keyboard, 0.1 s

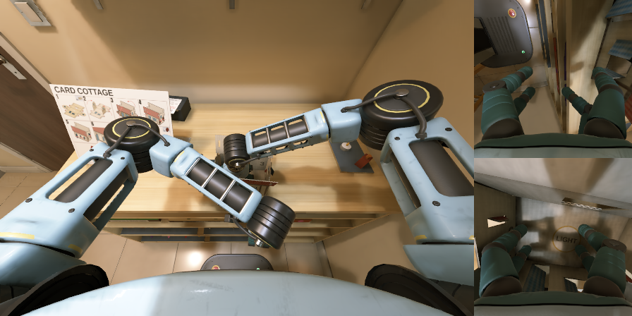R -5 533 296, -2 98 19, 100 0 7, 75, tips 19 -46 132, 19 45 131, -19 45 131, -19 -45 131. L 64 504 124, 2 97 23, 10 -23 97, 88, tips 19 66 131, 19 -38 131, -19 -38 131, -19 23 131. Base. Head 0 54. Camera 553, 0 81 59, 100 0 0

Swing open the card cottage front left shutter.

L> r1 w5 x1
